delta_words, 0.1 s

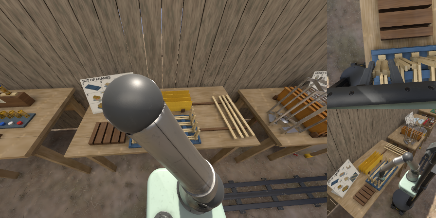R -212 636 328, -29 96 -2, -7 0 100, 28. Base. Camera 761, 0 77 64, 100 0 0

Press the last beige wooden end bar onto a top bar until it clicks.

R down 6 close 27 B500500500
